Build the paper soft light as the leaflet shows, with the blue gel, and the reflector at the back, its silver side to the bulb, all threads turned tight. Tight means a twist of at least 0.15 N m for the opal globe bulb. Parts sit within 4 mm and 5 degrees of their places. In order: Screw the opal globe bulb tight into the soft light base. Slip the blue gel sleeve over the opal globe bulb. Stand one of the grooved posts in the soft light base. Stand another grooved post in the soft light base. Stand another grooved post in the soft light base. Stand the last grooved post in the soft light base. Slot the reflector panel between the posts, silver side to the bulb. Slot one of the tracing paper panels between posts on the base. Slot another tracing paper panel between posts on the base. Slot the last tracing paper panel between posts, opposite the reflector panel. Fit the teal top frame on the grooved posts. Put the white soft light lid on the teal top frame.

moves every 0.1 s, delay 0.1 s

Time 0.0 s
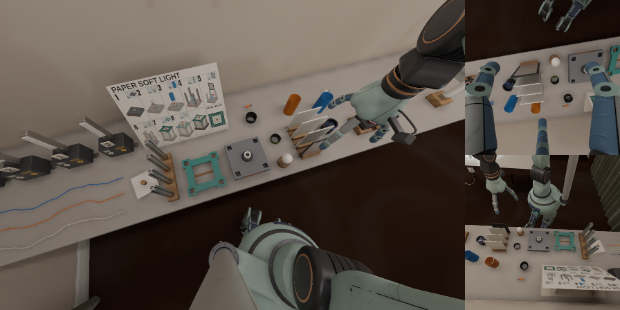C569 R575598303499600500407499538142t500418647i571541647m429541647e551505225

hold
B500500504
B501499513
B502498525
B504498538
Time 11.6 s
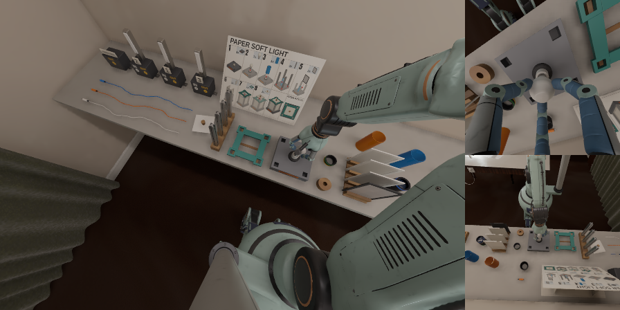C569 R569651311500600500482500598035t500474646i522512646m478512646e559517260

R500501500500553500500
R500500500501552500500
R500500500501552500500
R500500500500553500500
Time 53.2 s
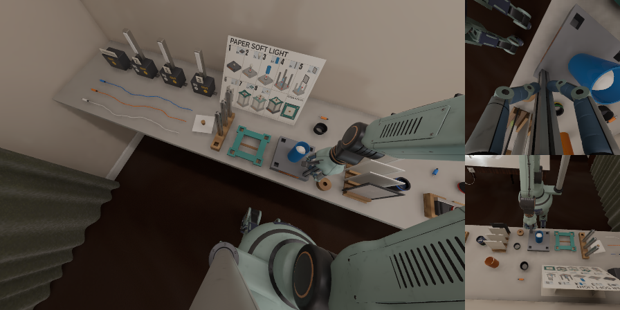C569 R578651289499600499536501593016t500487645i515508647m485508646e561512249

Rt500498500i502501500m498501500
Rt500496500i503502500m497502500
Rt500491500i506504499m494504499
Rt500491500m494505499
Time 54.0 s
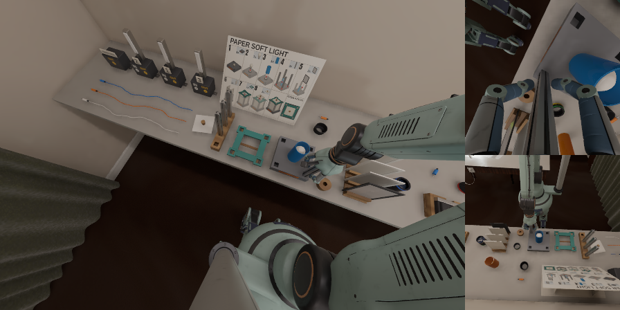C569 R578652289499600499537501593034t500476647i522513647m478513646e562513250

R500474500
R500459500
R500452500
R500453499
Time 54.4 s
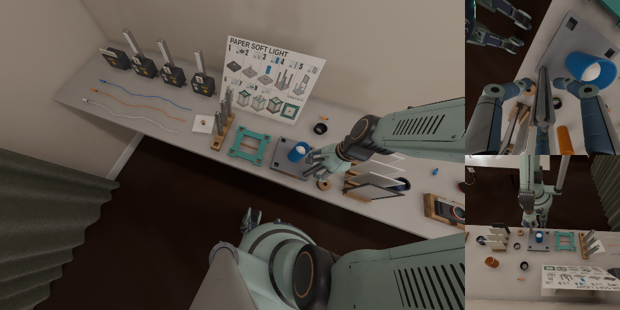C569 R578641289499600499537501593041t500472647i525514647m475514647e557509240

R499460500
R497472502
R488484508
R473491515
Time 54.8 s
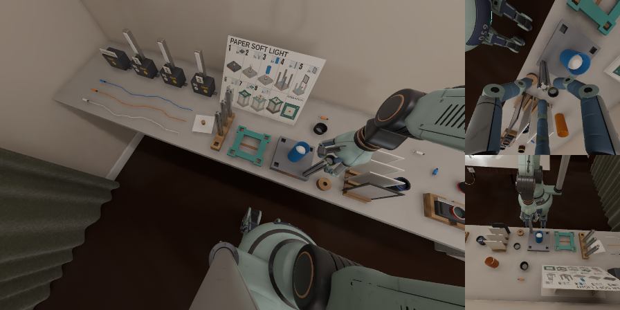C569 R577625289499600500537501593042t500472647i525514647m475515647e552505227

R462495521
R456497525500500500500
R453498526
R453498526
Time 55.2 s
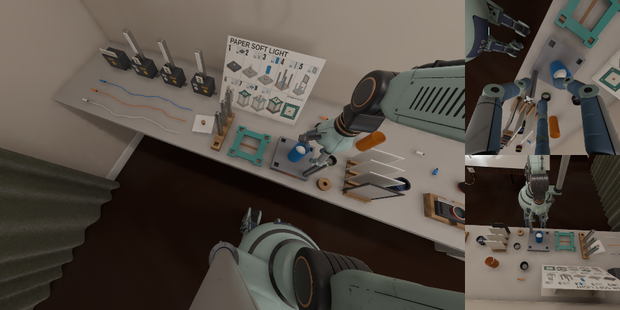C569 R565621296500600499537501593042t500472647i525514647m475515647e552506228

R454498526501500501500
R453498526
R452498526
R452498526
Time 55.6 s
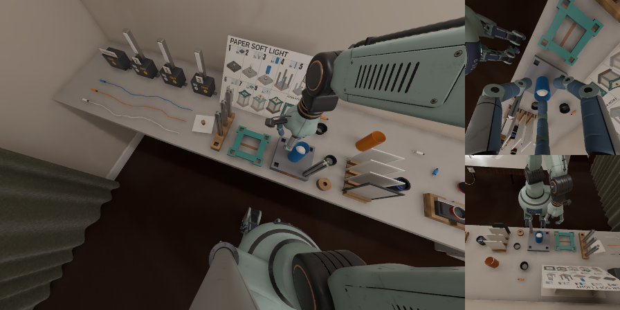C569 R542620308500600499537501593042t500472647i525514647m475515647e551507237

R453498526
R453498526
R453499526501500500500
R454499526
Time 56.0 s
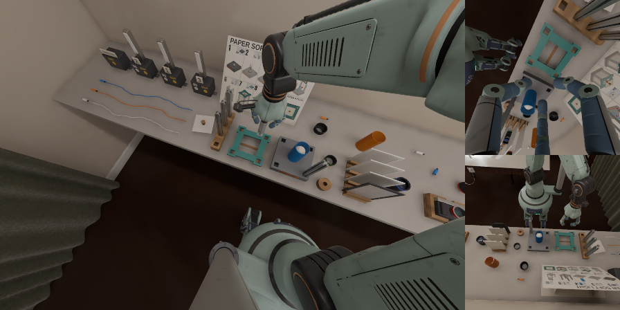C569 R521619320500600499537501593042t500472647i525515647m475515647e545511249

R454498526
R453498525
R454499524
R456499524
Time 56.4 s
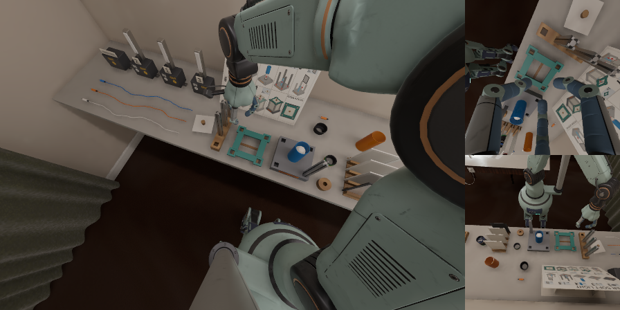C569 R501618331501600499537500593042t500472647i525515647m475515647e535517260

R464501520
R476505514
R487509508
R495511503
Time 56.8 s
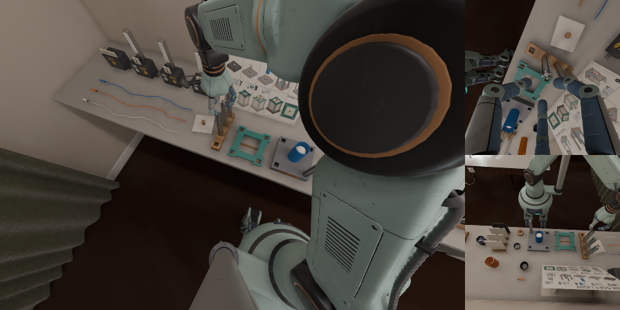C569 R486618339501600499537500593042t500472647i525515647m475515647e527525269

R499510500
R500506500
R500502500
hold
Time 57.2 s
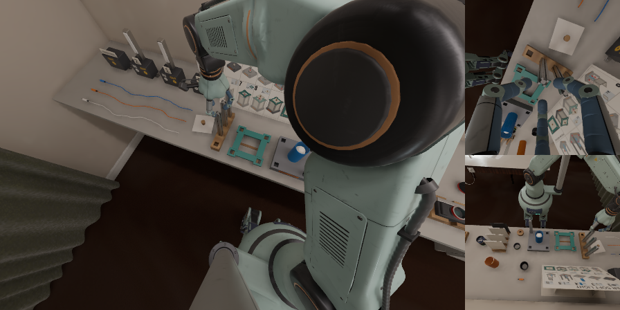C569 R484623340500600500536500593042t500472647i525515647m475515647e525526271

hold
R500508500
R500517500501501500500
R500529500
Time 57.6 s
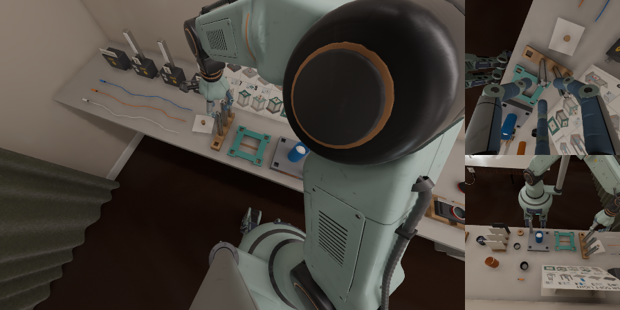C569 R484625340500600500537500593042t500472647i525515647m475515647e525527271

R500537501t500501500i499499500m501499500
R500543501t500505498i494496498m506497498
R500542500t500503500i497498500m503498500
R500535500500499501500t500505499i494496498m506496498
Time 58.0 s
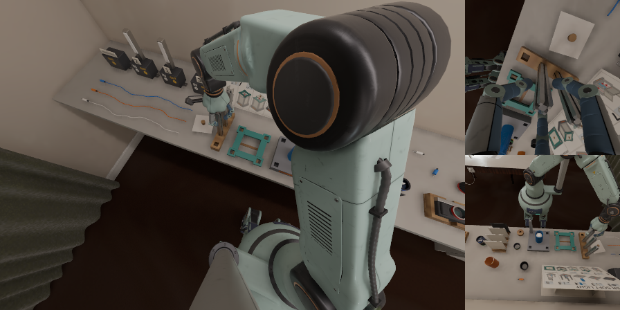C569 R484642340500600500537500593036t500474646i522513646m478513646e523531276

R500527500t500503501i497499501m502498501
R500518500t500504500i497498500m503498500
R500512500t500504500i497499501m503499501
R500506500t500505500i496498500m504498500
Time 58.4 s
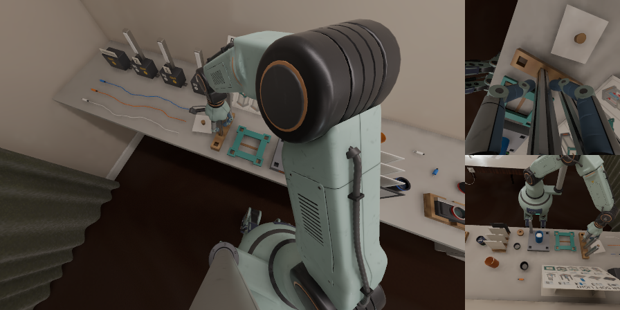C569 R484652340500600500537500593027t500478647i518511646m481511646e521536280

Rt500505500i496498500m504498500
Rt500504500i496497500m502499500
Rt500505500i500500499m500501500
Rt500502499i496498498m504498498
Rt500506497i490495495m511494495
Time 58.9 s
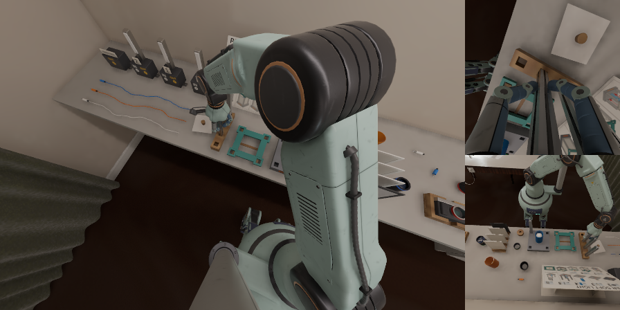C569 R484653340500600500537500593021t500484647i517509647m482510647e520537280

R500499500t500510494i484491491m517490491
R500491500t500511494i482491491m517490491
R501481500i483492491m517492491
R503471498i483493491
R508466495
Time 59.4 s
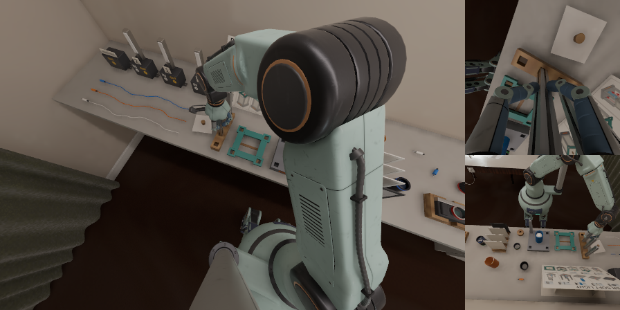C569 R484649340499600500537500593016t500486645i515507646m484507646e521535279

R520466488m517494491
R532470480
R540478475
R543485473
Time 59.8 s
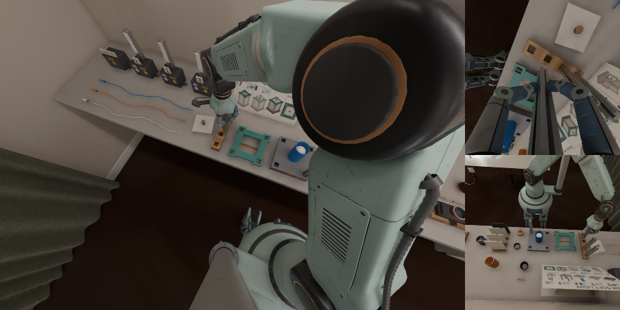C569 R490637336499600501537500593016t500486645i515507646m484507646e529525270

R544492473
R546496472499501499500
R546498472
R546499472
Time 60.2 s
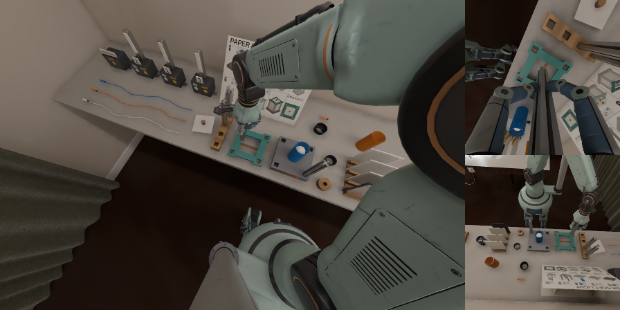C569 R511631323499600501537499593016t500486645i515507646m484507646e540515258

R545500472499500500500
R546502471
R545505472499500499500i483494491m518495491
R543510474
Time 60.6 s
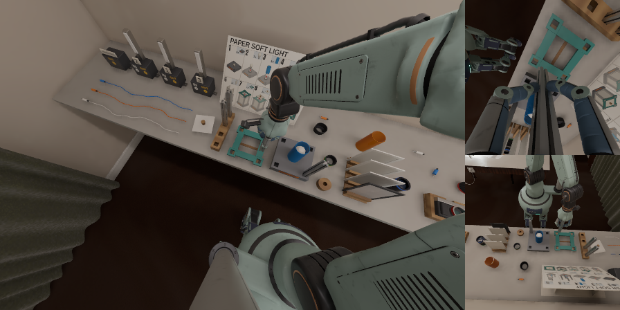C569 R532631311499600500537500593016t500486645i515507646m484507646e548510246

R534518479
R524524485
R513520493
R504512498
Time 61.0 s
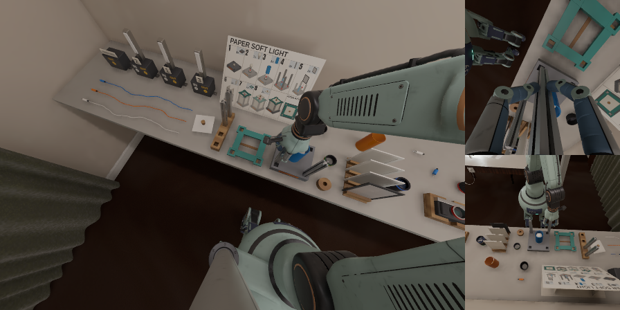C569 R546636302499600500538500593016t500486645i515508646m485508646e551509244

R500507500
R499505500i482495491m518495491
R500503500
R500502500
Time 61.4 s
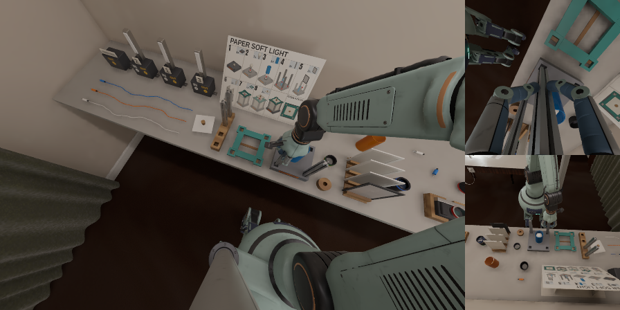C569 R548642301500600500538500593016t500486645i515508646m485508646e551510247

hold
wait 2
R500500500
R499501500
R499502500
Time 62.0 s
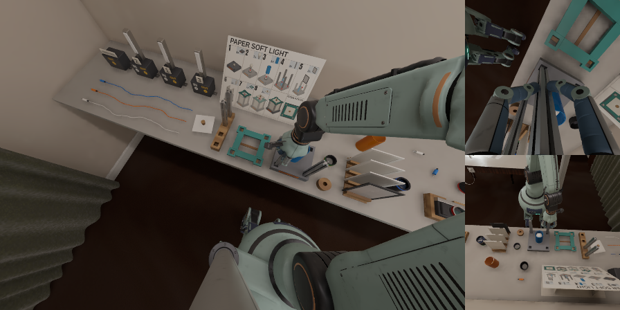C569 R548643301500600500538500593016t500486645i515508646m485508646e551511247

R499502500
R500503500
R500505500t500508496m519496491
R500505500
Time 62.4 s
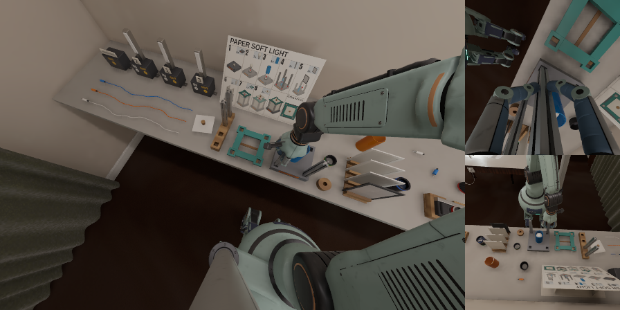C569 R547644301500600500538500593016t500486645i515508646m485508646e551511248

R500505500
R500505500
R500505501
R500506500500499500500
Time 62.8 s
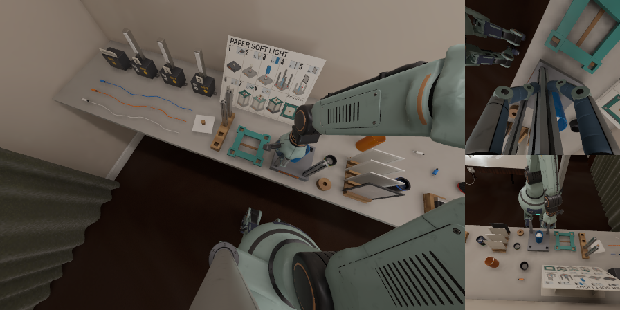C569 R547646301500600500538500593016t500486645i515508646m485508646e551512250

R500506500
R500505500
R500505500
R500505500
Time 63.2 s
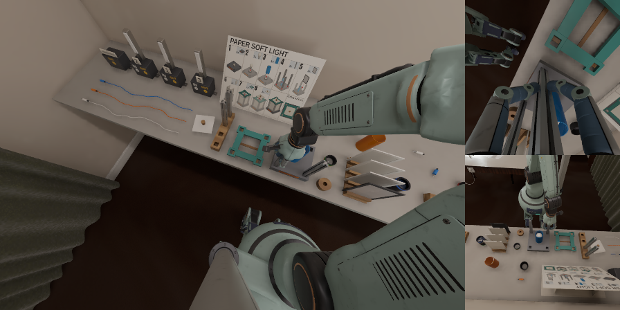C569 R547649301500600500537501593016t500486645i515508646m485508646e551513253

R500506500
R500505500
R500504500
R500504500t500504498i490498496m510498496
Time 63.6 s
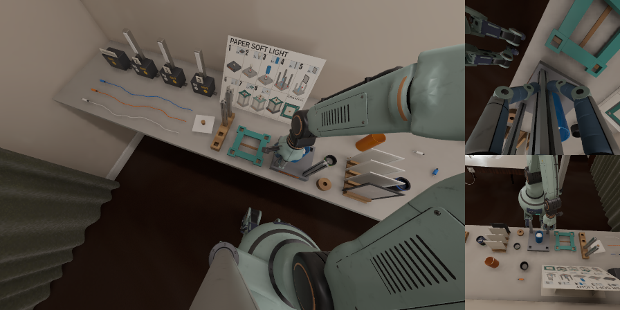C569 R547651301500600499537501593016t500486645i515508646m485508646e551514255

Rt500501500i499500500m501500500
R500501500t500498500i502501500m498501500
Rt500496500i503502500m497502500
Rt500491500i505503499m495503499
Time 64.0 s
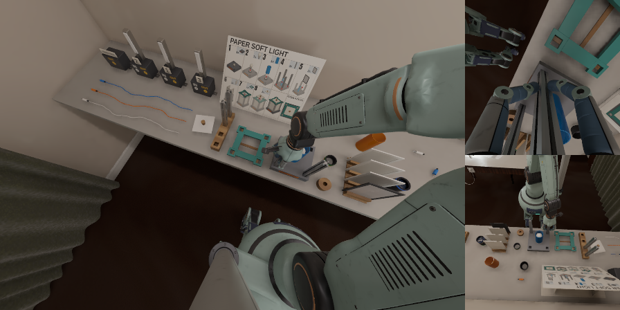C569 R547652301500600500537500593019t500485646i517509647m483509647e551514256

Rt500491501i505503500m494504500
Rt500494501i503502500m497503500
hold
hold
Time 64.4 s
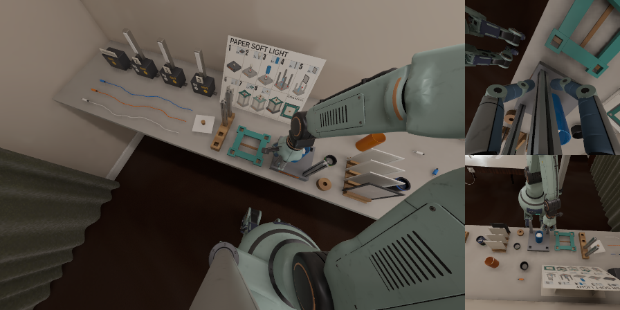C569 R547652301500600500537500593033t500476646i521512646m478512646e551514256

R500490500t500497500i502502500m498501500
R500478500t500495500i504503500m497502500
R500462500
R500451499m498501500
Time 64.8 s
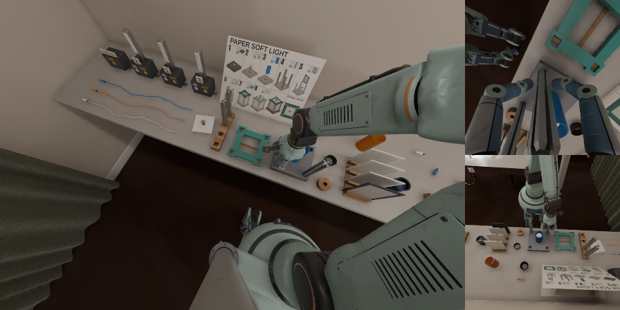C569 R547648301500600500537500593037t500473646i523513646m477514646e551512252

R500448499
R500452500
R498463503
R493475507
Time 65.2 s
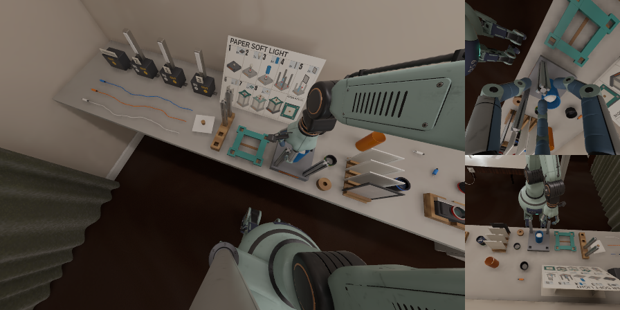C569 R547626301500600500537500593042t500471646i525515646m475515646e551507234

R481486518
R469493529
R461496536
R459497537
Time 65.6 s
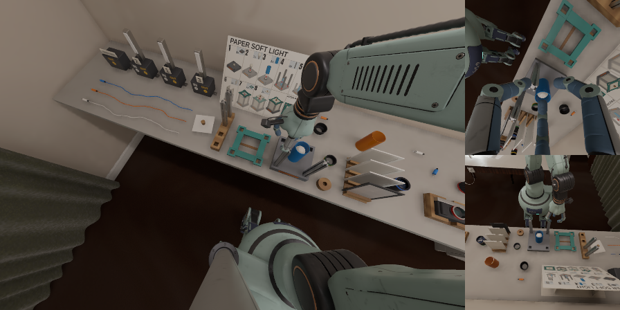C569 R539618308500600500537500593042t500471646i525515646m475515646e550507236

R459498537
R458498538501501500500
R459498537
R459499537
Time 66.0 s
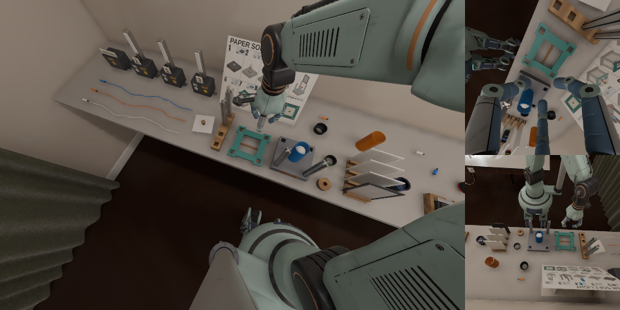C569 R521617325501600499537501593042t500471646i525515646m475515646e544512252

R459499538
R459500538
R459500537
R461501534
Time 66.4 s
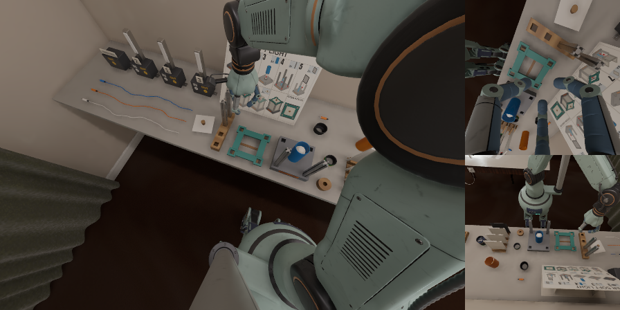C569 R503617341501600499537501593042t500471646i525515646m475515646e535521267

R470504527
R480508519
R490511509
R497512503
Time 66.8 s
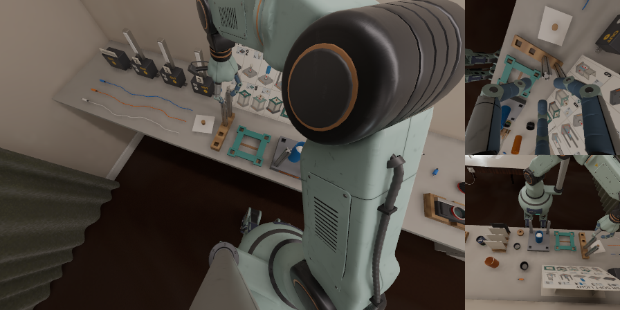C569 R490619353501600499537501593042t500471646i525515646m475515646e526532277

R500508500
R501504500
hold
hold
